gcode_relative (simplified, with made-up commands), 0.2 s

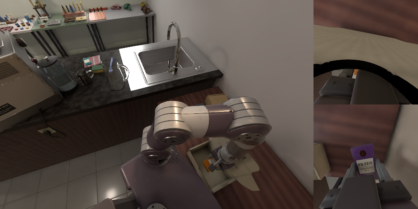R 296 -308 907, 0 0 -100, 4 -100 0, 55. L 321 7 893, 1 0 -100, -18 -98 0, 55. Base. Head 57 54. Camera -19 60 1624, 31 49 -81, 84 -54 0

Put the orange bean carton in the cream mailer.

T1 G91 G1 X0.0 Y0.0 Z0.0 A0.0 B0.0 C0.0 S52.9
T2 G91 G1 X-1.0 Y0.3 Z-40.7 A0.0 B0.0 C0.5 S53.0
